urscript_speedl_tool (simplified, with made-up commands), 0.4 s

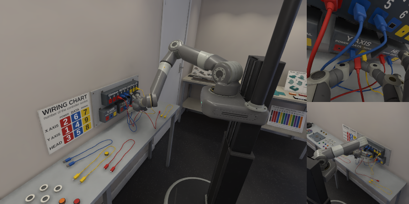R -136 544 1112, -53 50 68, 53 -43 73, 8, tips 0 -18 174, 30 96 176, 0 13 177, -30 95 176. Base. Camera 1523, 2 41 91, 100 -6 0

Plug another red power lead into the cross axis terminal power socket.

speedl(in_tool([0.004, -0.094, 0.026, 0.00, 0.00, 0.00]), a=5)
rq_move(255)
set_thumb([0.000, 0.000, 0.000])
set_index([0.000, 0.000, 0.000])
set_middle([0.000, 0.000, 0.000])
set_ring([0.000, 0.000, 0.000])
set_base([0.000, 0.000, 0.000])
